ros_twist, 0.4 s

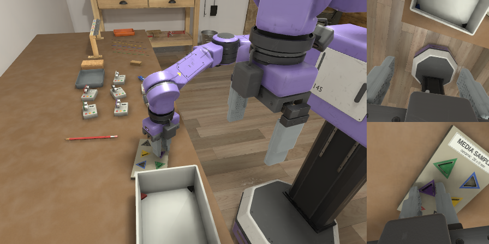R 643 -101 41, 2 -4 -100, 93 37 1, 24. L 563 168 299, 0 0 -100, 0 -100 0, 94. Camera 763 374 520, -29 -74 -61, -94 35 2

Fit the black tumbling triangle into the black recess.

right_twist: {linear: {x: -0.013, y: 0.079, z: 0.095}, angular: {x: 0.01, y: 0.04, z: 0.69}}
right_gripper: {position: 0.000}
left_twist: {linear: {x: 0.000, y: 0.000, z: 0.000}, angular: {x: 0.00, y: 0.00, z: 0.00}}
left_gripper: {position: 0.094}
